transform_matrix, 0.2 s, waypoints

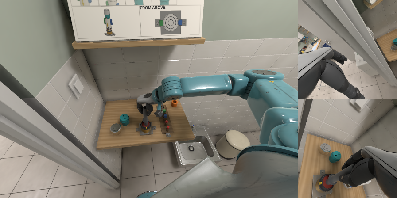R 438 -185 164, 2 1 -100, 88 47 2, 13, tips 16 32 125, 22 60 126, 5 60 125. L 284 293 508, 0 0 -100, -100 0 0, 96, tips 15 12 123, 21 -106 124, 4 -106 125. Base. Head -28 45. Camera 126 -38 605, 62 -33 -71, -47 -88 0
right matrix: -0.466 0.884 0.018 0.438 0.885 0.466 0.006 -0.185 -0.003 0.018 -1.000 0.164; gripper: 0.013; thumb: 0.016 0.032 0.125; index: 0.022 0.060 0.126; middle: 0.005 0.060 0.125
left matrix: 0.000 -1.000 0.000 0.284 -1.000 0.000 0.000 0.293 0.000 0.000 -1.000 0.508; gripper: 0.096; thumb: 0.015 0.012 0.123; index: 0.021 -0.106 0.124; middle: 0.004 -0.106 0.125
base: 0.000 0.000 0.000
head: -0.494 0.790

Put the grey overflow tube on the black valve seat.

right matrix: -0.466 0.885 0.016 0.438 0.885 0.466 0.004 -0.185 -0.004 0.016 -1.000 0.163; gripper: 0.000; thumb: 0.016 0.033 0.125; index: 0.022 0.059 0.126; middle: 0.005 0.059 0.125
left matrix: 0.000 -1.000 0.000 0.285 -1.000 0.000 0.000 0.292 0.000 0.000 -1.000 0.509
head: -0.493 0.788
